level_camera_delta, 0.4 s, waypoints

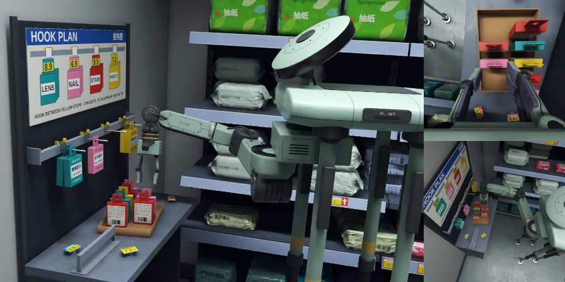R -216 561 1703, -2 98 -22, -100 0 9, 47. Base. Camera 720, 1 23 97, 100 -5 0

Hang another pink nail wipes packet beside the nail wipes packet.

R500536493501498500500 B500500500
